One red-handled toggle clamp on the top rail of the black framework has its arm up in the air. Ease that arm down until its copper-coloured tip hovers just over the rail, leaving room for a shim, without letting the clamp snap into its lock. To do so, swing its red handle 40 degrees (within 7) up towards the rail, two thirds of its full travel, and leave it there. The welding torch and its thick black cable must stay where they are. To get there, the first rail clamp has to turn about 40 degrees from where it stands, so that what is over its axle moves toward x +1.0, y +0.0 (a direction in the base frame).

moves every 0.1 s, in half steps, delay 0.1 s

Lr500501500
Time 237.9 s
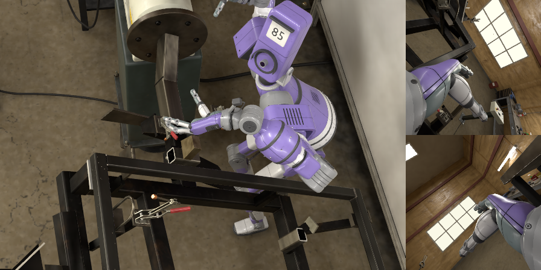C561 R529934617432500426430468564096t515488623i521606624m504606625r487607622e594973703 L511941518430514570565472571096t515512623i521394624m504394625r487393622e620969480

L504498491498498498500t500494501i500506501m500506500r500506500
L512496477493492493500t500489501i500511501m500512500r500512500
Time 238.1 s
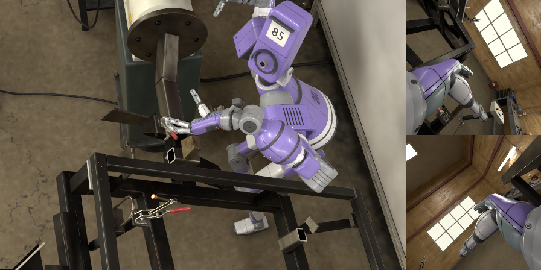C561 R529934617432500426430468564096t515488623i521606624m504606625r487607622e594973703 L512940517430515570565473571096t515511623i521396625m504395625r487395622e620969480

L520494457486486489500t500488501i500512501m500512500r500512500
L529492441479482486500t500487500i500512500m500512500r500512500
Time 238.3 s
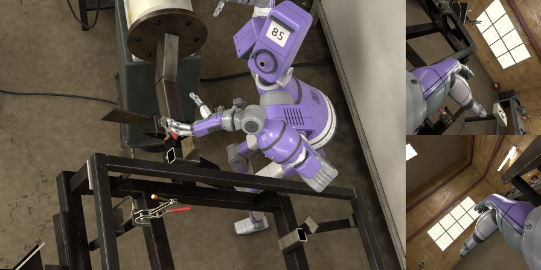C561 R529934617432500426430468564096t515488623i521606624m504606625r487607622e594973703 L514940513427521565560473575082t515502624i521405626m504404625r487404622e621969481

L534492432474480483500t500488500i500511500m500512500r500512500
L533492428472476481500t500488500i500511500m500512500r500512500
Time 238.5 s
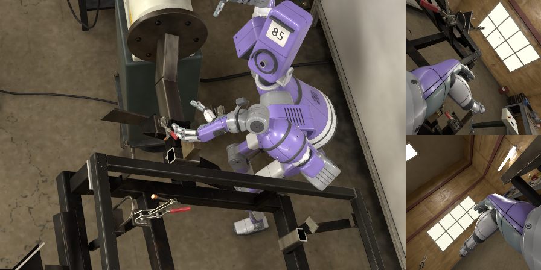C561 R529934617432500426430468564096t515488623i521606624m504606625r487607622e594973703 L517940506425531558553477581067t515494624i521413626m504411625r488411622e623968482

L532492433474476481500t500499500i500501500m500503500r500506500
L531492431474478481500t500489500i500505500m500502500r500504500
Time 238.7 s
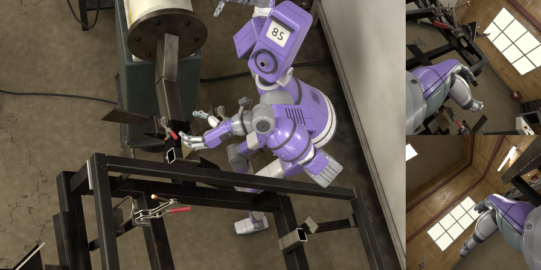C561 R529934617432500426430468564096t515488623i521606624m504606625r487607622e594973703 L520939498422541548545482588057t515489624i521417626m504417625r488418622e624965484

L529492431474478483500t500499500i500503500m500503500r500502500
L527492430474476483500t500497500i500505500m500505500r500504500
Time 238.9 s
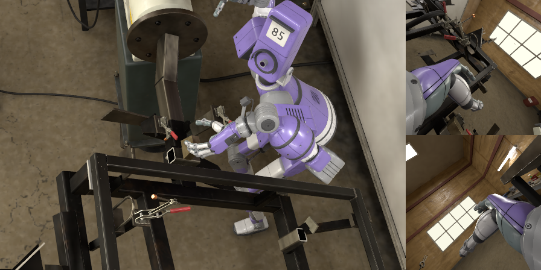C561 R529934617432500426430468564096t515488623i521606624m504606625r487607622e594973703 L524939491422550538537487592052t515485625i521419626m504418625r488419622e625964486

L527492428474476481500i500501500m500502500
L525494428474476481500t501485498i500508499m500503499
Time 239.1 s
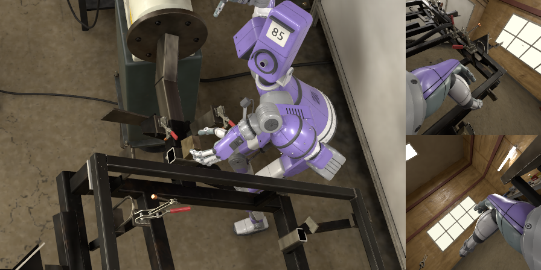C561 R529934617432500426430468564096t515488623i521606624m504606625r487607622e594973703 L527938482423558527528494596051t515486625i521421626m504420625r488421622e626961488

L523496428474478481500t500498500i500502500m500502500
L521496429474478483500t500492499i500506499m500504499
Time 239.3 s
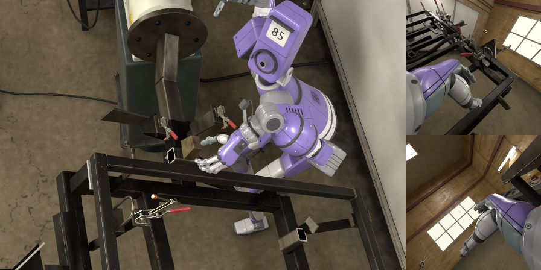C561 R529934617432500426430468564096t515488623i521606624m504606625r487607622e594973703 L529938475426565515520501598040t516478624i521425625m504422625r488422622e625959490

L520496427474476481500t499506500i500497500m500501500
L517496428474476483500t500504500e487488509
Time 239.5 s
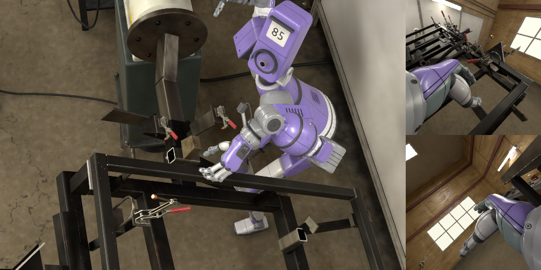C561 R529934617432500426430468564096t515488623i521606624m504606625r487607622e594973703 L532938466430571502513509599039t515479624i521426625m504423625r488422622e625958492

L512498426474478483500m500499501e479496496
L509500423472478481500e477496496
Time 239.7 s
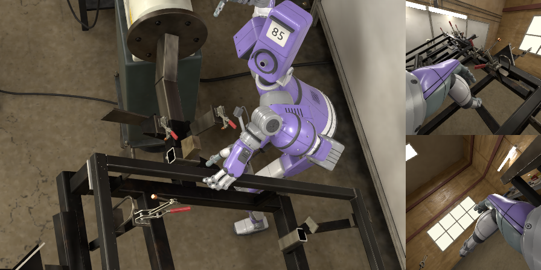C561 R529934617432500426430468564096t515488623i521606624m504606625r487607622e594973703 L533937458434575490506518598045t515483624i521422625m504423625r488422622e623957492

L504502424474476481500e474492501
L498500427474476483500e469496496
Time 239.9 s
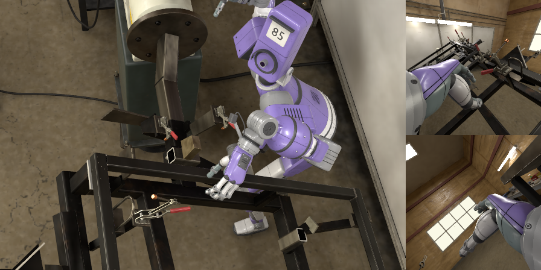C561 R529934617432500426430468564096t515488623i521606624m504606625r487607622e594973703 L534938450441578478499526596046t515483624i521422625m504422626r488422622e620956492

L492502436477480486500e466500492
L488504449481484487500
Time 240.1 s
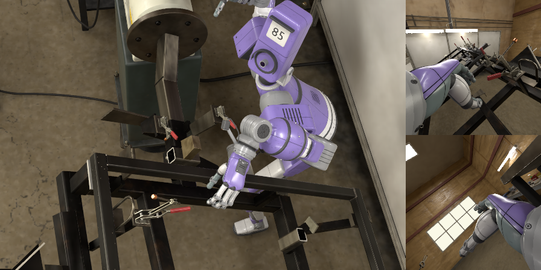C561 R529934617432500426430468564096t515488623i521606624m504606625r487607622e594973703 L534938442448579467494535594046t515483624i521422625m504422626r488422622e616956491

L490504467488490492500
L495500485493496497500
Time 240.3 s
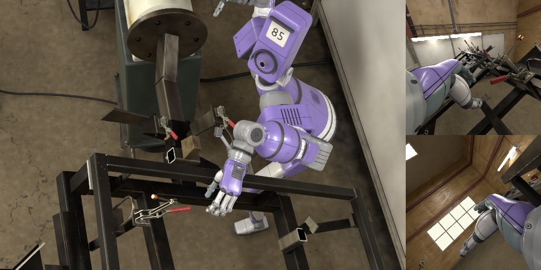C561 R529934617432500426430468564096t515488623i521606624m504606625r487607622e594973703 L533938438452579462492539592046t515483624i521422625m504422626r488422622e614956491

hold
L500500498498498500500
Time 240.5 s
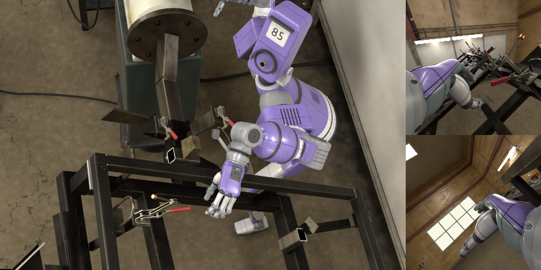C561 R529934617432500426430468564096t515488623i521606624m504606625r487607622e594973703 L533938438452579461491540591046t515483624i521422625m504422626r488422622e614956491

hold
L498500500500500500500
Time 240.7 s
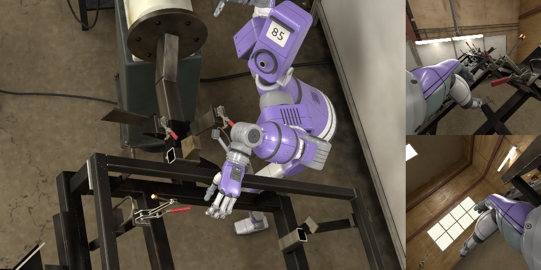C561 R529934617432500426430468564096t515488623i521606624m504606625r487607622e594973703 L533938437453578460491541591046t515483624i521422625m504422626r488422622e614955491

hold
Lt500499500m500501499
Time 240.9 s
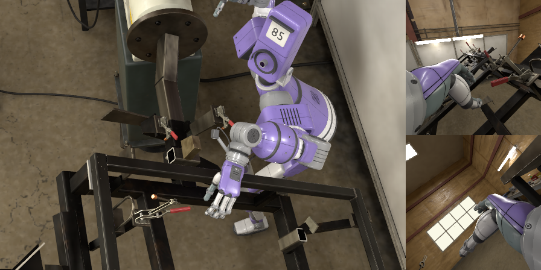C561 R529934617432500426430468564096t515488623i521606624m504606625r487607622e594973703 L533938438453579460491540591046t515483624i521422625m504422626r488422622e614955491

L493502497498498498500t500495500i500505500m500505499r500505500
L483506495495496497500m500505500e483500497
